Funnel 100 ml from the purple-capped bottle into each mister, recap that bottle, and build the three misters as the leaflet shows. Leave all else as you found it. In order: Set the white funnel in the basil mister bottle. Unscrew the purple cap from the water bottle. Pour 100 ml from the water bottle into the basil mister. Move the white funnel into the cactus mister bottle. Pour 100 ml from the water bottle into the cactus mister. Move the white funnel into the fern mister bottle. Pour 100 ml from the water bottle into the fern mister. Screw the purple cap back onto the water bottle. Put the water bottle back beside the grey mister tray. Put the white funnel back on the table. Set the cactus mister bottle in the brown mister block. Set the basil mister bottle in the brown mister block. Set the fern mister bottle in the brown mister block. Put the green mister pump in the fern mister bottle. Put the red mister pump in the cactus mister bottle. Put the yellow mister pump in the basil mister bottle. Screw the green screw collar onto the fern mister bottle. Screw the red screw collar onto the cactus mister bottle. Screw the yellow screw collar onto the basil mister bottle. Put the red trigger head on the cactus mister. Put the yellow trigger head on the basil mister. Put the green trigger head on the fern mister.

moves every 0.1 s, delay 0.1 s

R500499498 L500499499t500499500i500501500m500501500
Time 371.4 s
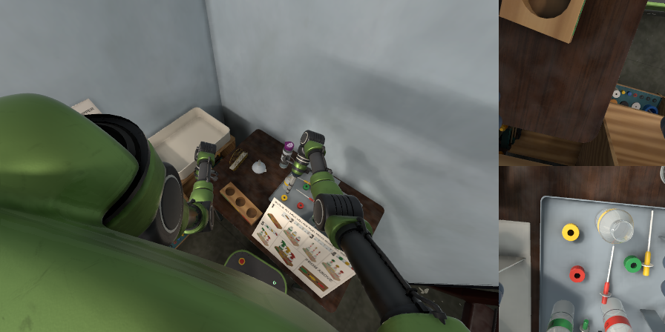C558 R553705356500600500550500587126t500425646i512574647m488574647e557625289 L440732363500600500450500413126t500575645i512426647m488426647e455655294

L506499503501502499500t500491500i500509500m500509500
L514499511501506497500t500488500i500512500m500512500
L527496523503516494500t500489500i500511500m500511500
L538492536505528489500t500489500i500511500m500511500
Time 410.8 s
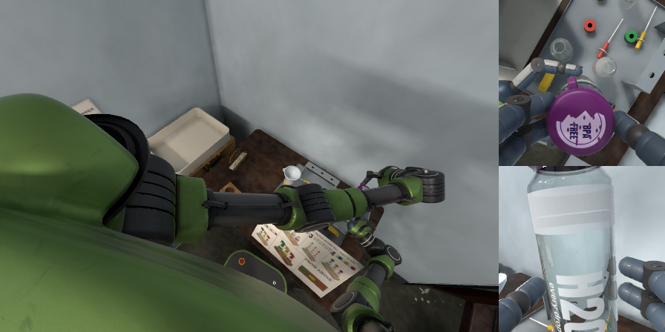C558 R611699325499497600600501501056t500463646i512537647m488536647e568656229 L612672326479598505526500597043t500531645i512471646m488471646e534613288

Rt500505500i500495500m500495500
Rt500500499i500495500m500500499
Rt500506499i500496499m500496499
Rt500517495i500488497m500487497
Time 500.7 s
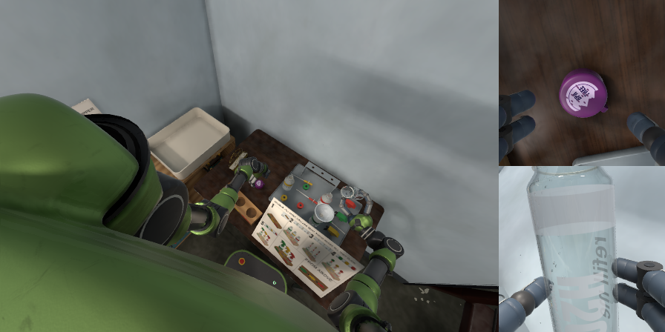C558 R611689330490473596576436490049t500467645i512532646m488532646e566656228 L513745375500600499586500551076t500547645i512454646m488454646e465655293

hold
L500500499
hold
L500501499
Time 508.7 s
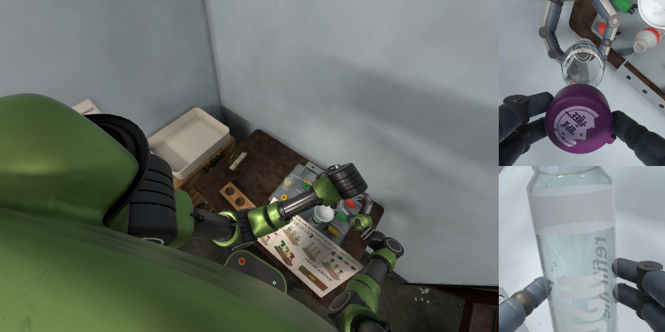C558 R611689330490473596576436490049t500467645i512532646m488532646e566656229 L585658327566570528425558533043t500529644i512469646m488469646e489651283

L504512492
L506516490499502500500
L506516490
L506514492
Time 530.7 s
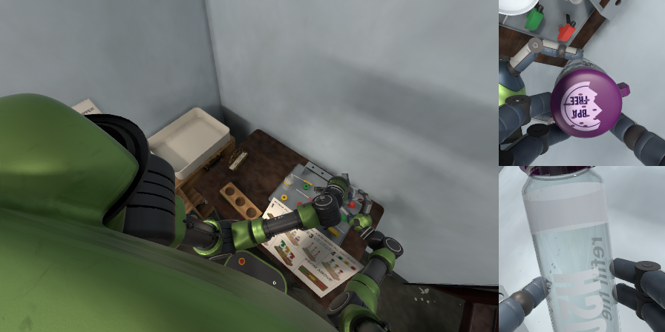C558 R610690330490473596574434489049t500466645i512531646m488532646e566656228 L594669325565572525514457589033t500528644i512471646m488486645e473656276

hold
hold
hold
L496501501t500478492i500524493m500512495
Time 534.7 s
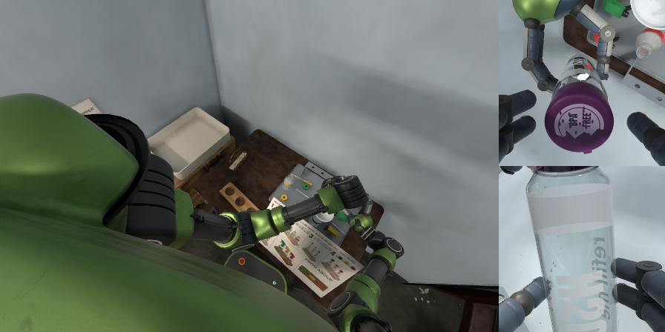C558 R611689330490473596576435490049t500466645i512532646m488532646e566656228 L592670326566572523429549550073t500545645i512455647m488455646e490651282

Lt500495500i500505500m500505500
Lt500495500i500505500m500505500
Lt500495500i500505500m500505500
Lt500495500i500505500m500505500
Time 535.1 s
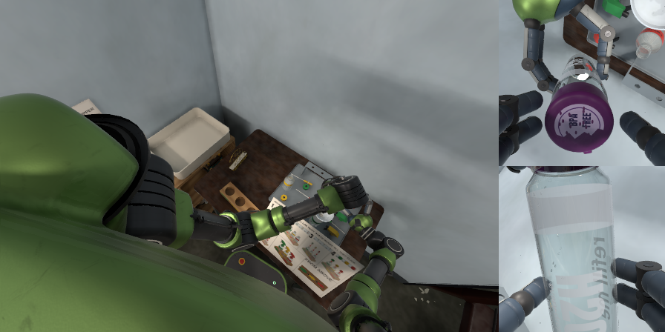C558 R611689330490473596576435490049t500466645i512532646m488532646e566656228 L592670326566572523429549550062t500540645i512461647m488460646e490651282

Lt500495500i500505500m500505500
Lt500495500i500505500m500505500
Lt500495500i500505500m500505500
Lt500495500i500505500m500505500
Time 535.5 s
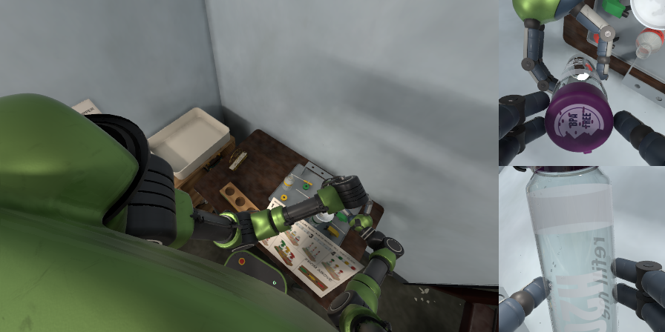C558 R611689330490473596576435490049t500466645i512532646m488532646e566656228 L592670326566572523429549550049t500533645i512466647m488467646e490651282

Lt500495500i500505500m500505500
Lt500501500i500500499m500501500
Lt500490498i500508498m500507499
Lt500480494i500516496m500515497
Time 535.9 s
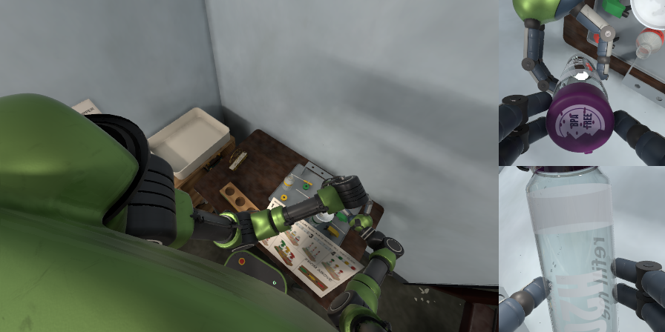C558 R611689330490473596575435490049t500466645i512532646m488532646e566656228 L592670326566572523429549550046t500532645i512468646m488469647e490651282

Lt500471489i500523494m500522494
Lt500473490
Li500524493m500523493
hold
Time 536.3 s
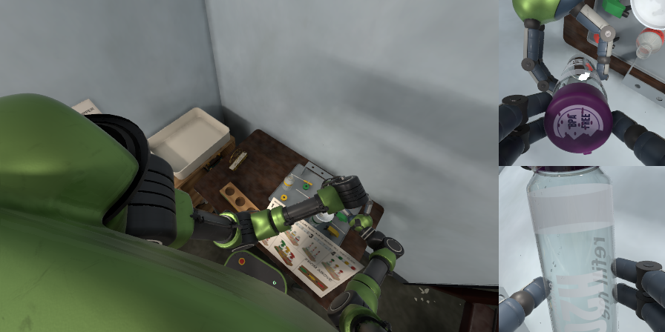C558 R611689330490473596576435490049t500466645i512532646m488532646e566656228 L592670326566571523429549550043t500529644i512468646m488469646e490651282

hold
hold
L499499499500500501500
L499499499502502501500
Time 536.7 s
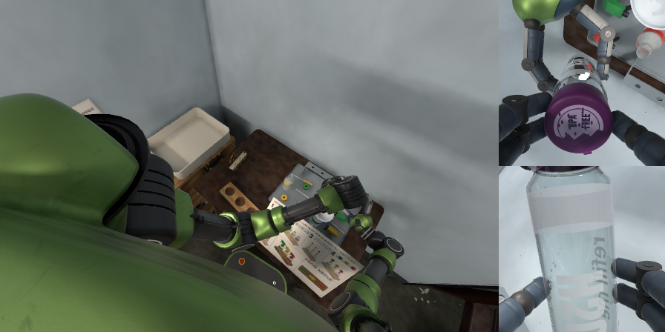C558 R611689330490473596576435490049t500466645i512532646m488532646e566656228 L592670326566572523429549550043t500529644i512468646m488469646e490651282

L498499500505505502500
L498499500509510503500
L498499500512513504500
L498499499512513505500
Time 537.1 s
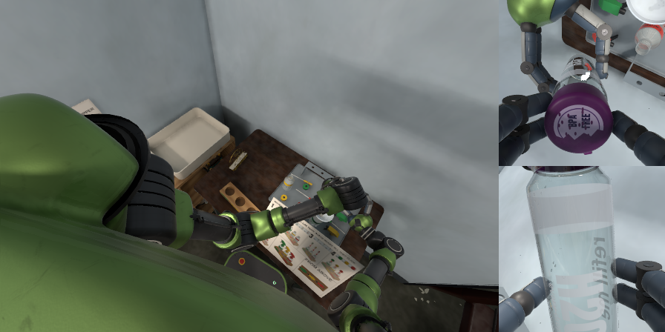C558 R611689330490473596576435490049t500466645i512532646m488532646e566656228 L592670326566572523432543560043t500529644i512468646m488469646e489651281

L498499499510511504500
L498499500507507502500
L498499500504504501500
hold
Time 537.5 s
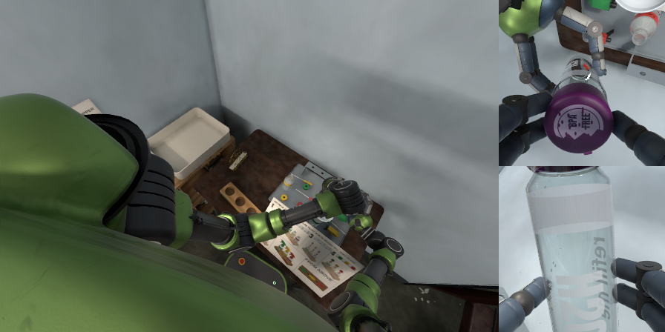C558 R611689330490473596576435490049t500466645i512532646m488532646e566656228 L592670326566572523437536569043t500529644i512468646m488469646e488652281

hold
hold
L498499499502502501500
L498499499505504502500
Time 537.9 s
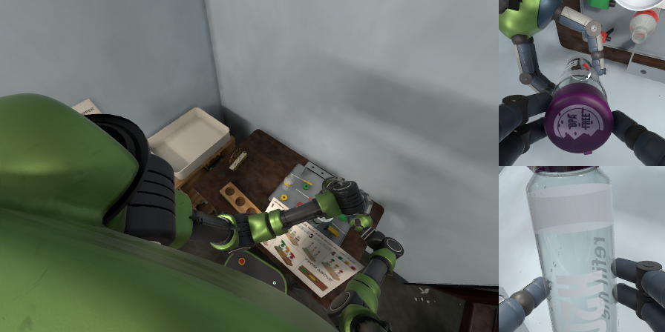C558 R611689330490473596576435490049t500466645i512532646m488532646e566656228 L592670326566572523438535570043t500529644i512468646m488469646e487652280

L498499499508509503500
L499499500511512504500
L498499500513514505500
L498499500514515505500
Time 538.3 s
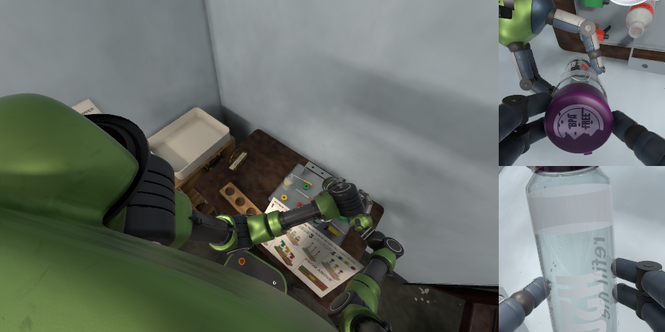C558 R611689330490473596576435490049t500466645i512532646m488532646e566656228 L593670326565572523444527578043t500529644i512468646m488469646e486652280

L498499500513513504500
L498499500510510503500
hold
L498499499504503501500
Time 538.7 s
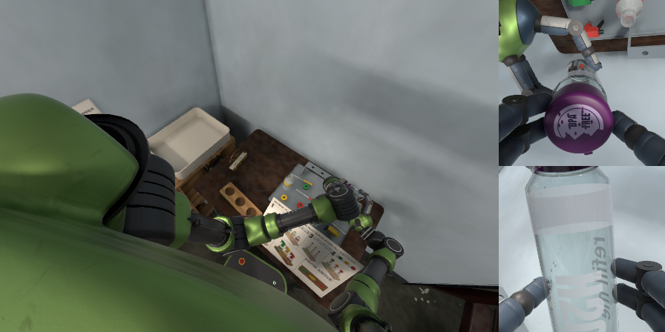C558 R611689330490473596576435489049t500466645i512532646m488532646e566656228 L593670326565572523454514588043t500529644i512468646m488469646e484653279

hold
L498499499501501500500
hold
hold
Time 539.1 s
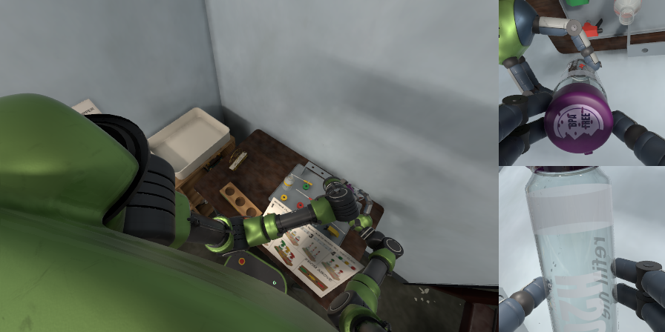C558 R611689330491473596576435489049t500466645i512532646m488532646e566656228 L593670326566572523455512588043t500529644i512468646m488470646e483653279

L498499500504504501500
L498499500507508503500
L498499500510510504500
L498499500510511504500
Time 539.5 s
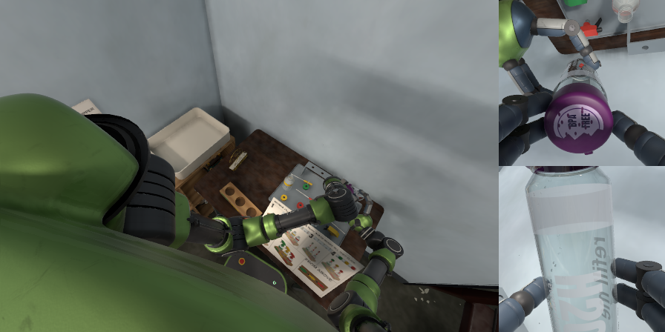C558 R611689330491473596576435489049t500466645i512532646m488532646e566656228 L593670326566572523459509591043t500529644i512468646m488470646e483654279

L498499499508508503500
hold
Rm500479496
L499499500502502500500
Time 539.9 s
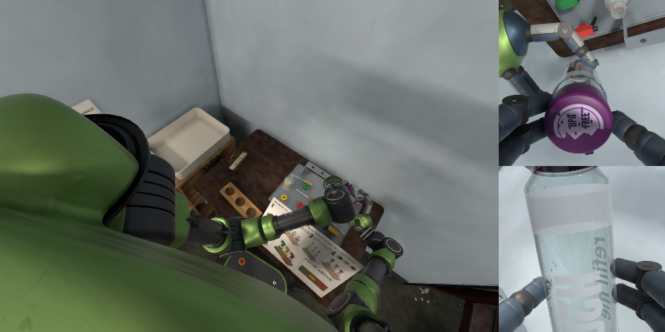C558 R611689330491472596576435488049t500466645i512531646m488532646e566656228 L593670326565572523466501594043t500529644i512468646m488470646e481654278

hold
hold
hold
Rt500523494i500484497m500484497
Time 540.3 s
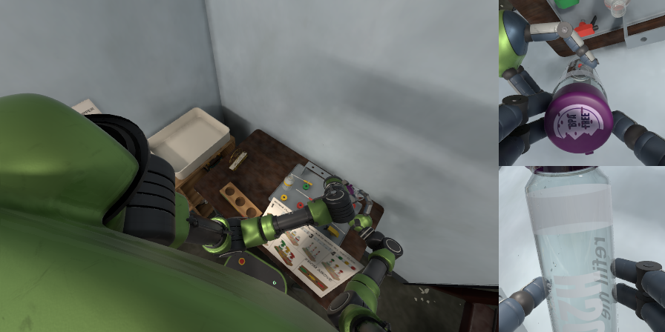C558 R611689330491472596576436488049t500466645i512531646m488532646e566656228 L593670326566572523466501594043t500529644i512468646m488470646e481654278

Rt500508498i500495499m500494499 L498499499
Rt500499500i500501500m500501500
Rt500498500i500502500m500502500
Rt500498500i500503500m500504500
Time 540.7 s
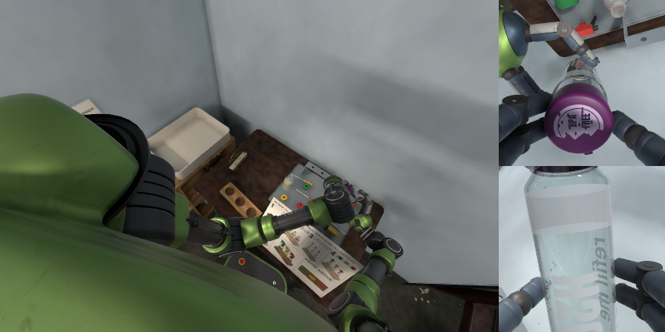C558 R611689330491472596576436489052t500463645i512532646m488533646e566656228 L593670326566572523466501594043t500529644i512469646m488470646e481654278

Rt500497500i500504500m500505500
Rt500489500i500512500m500512500
Rt500488500i500511501
Rt500489500i500509501
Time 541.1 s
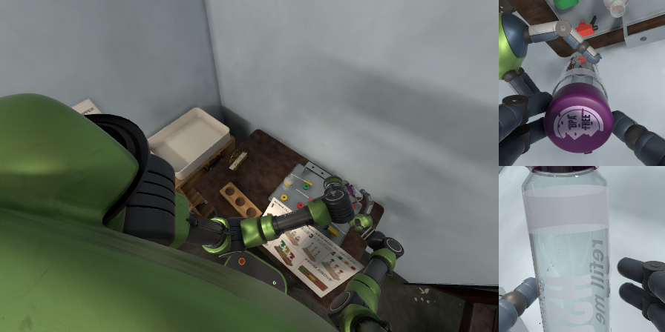C558 R611689330490473596576435490072t500453645i512542646m488542646e566656228 L593670326565572523467500594043t500529644i512469646m488470646e481654278

Rt500497500m500504500
Rt500502500
Rt500504500
hold
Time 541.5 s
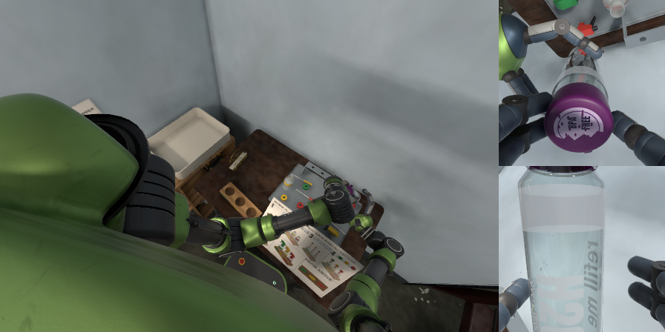C558 R611689330490473596576435490078t500451645i512545647m488546646e566656228 L593670326565572523467500594043t500529644i512469646m488470646e481654278

hold
hold
hold
hold
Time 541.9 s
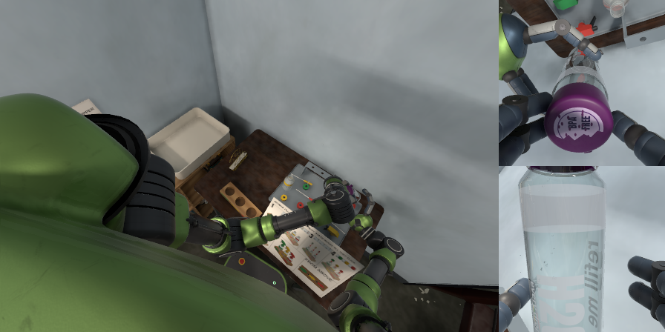C558 R611689330490473596576435490076t500453645i512546647m488546646e566656228 L593670326565572523467500594043t500529644i512469646m488470646e481654278

R498499500
hold
hold
R498501494 L498493501500500501500
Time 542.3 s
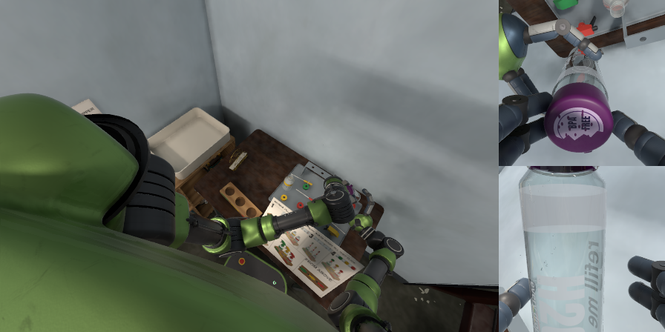C558 R611689330490473596576435490076t500453645i512546647m488546646e566656229 L593670326565572523467500594043t500529644i512469646m488470646e481654278

R499503486 L498486504500499503500
R501506475 L498479516500497508500
R502508468 L498477530500494515500
R502508468 L494482547499491522500
